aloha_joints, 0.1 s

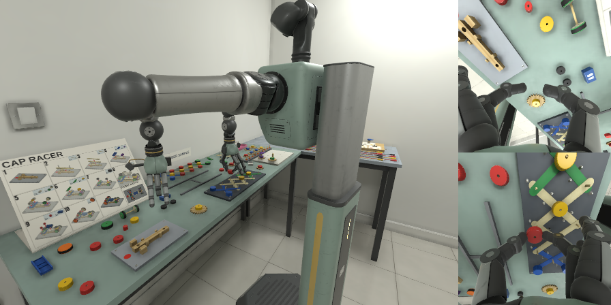R joints 95 10 -111 107 -69 0 -8, 417 -1 68, -2 0 -100, -97 -24 2, 22, tips 0 -21 144, 23 79 145, 0 19 146, -23 83 144. L joints 114 90 -121 126 -84 -4 -80, 344 439 111, 0 -1 -100, 90 -43 0, 24, tips 0 22 129, 23 -102 129, 0 -20 131, -23 -102 129. Torso joints 744. Base. Camera -343 751 460, 69 -67 -27, -70 -71 -1
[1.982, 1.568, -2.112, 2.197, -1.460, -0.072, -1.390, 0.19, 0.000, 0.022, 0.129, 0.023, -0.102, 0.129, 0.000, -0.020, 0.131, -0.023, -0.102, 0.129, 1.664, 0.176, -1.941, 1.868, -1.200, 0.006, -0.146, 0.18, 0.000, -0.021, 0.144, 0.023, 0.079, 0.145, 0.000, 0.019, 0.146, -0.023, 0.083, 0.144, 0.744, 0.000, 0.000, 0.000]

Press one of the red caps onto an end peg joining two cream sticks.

[1.982, 1.568, -2.112, 2.198, -1.460, -0.072, -1.389, 0.19, 0.000, 0.022, 0.129, 0.023, -0.102, 0.130, 0.000, -0.020, 0.131, -0.023, -0.103, 0.129, 1.634, 0.168, -1.948, 1.868, -1.192, -0.020, -0.104, 0.06, 0.000, 0.009, 0.128, 0.023, 0.078, 0.145, 0.000, -0.025, 0.117, -0.023, 0.083, 0.142, 0.745, 0.000, 0.000, 0.000]
